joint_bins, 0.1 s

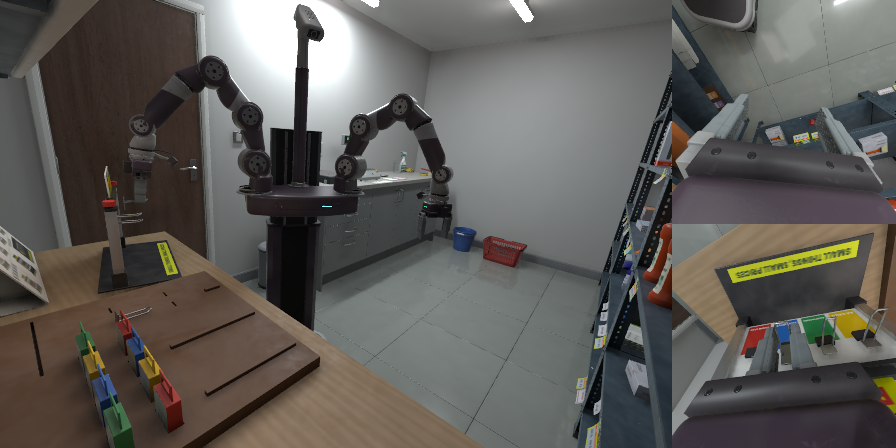R joints 81 8 20 109 3 35 -10, 124 -548 208, 5 -12 -99, 96 29 1, 21. L joints 43 16 35 98 0 31 -43, 321 432 116, 0 0 -100, 0 100 0, 94. Torso joints 766. Base. Camera 1216 -254 438, -91 31 -28, 30 95 7

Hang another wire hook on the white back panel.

128 129 128 127 128 128 128 0 128 128 128 128 128 128 128 255 128 128 128 128
